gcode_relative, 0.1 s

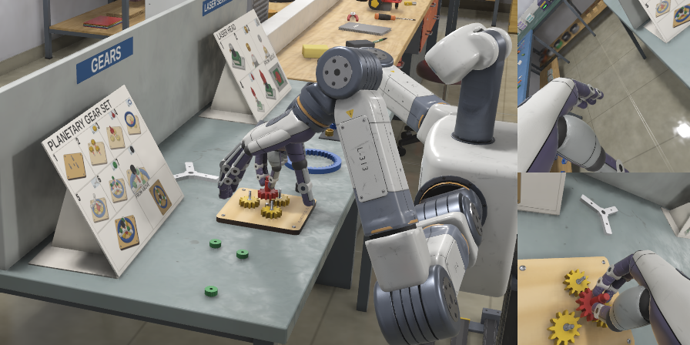R 488 -201 78, 0 0 -100, 75 -66 0, 6, tips 15 37 124, 24 58 125, 6 58 125, -10 43 56, -22 42 51. L 322 458 339, 0 0 -100, -100 0 0, 96, tips 15 12 123, 21 -106 124, 4 -106 125, -13 -107 122, -28 -104 102. Camera 42 1581 828, 24 -90 -37, -96 -27 5

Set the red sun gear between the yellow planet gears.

T1 G91 G1 X0.3 Y0.2 Z-2.0 A0.0 B-0.4 C-1.0 S0.0
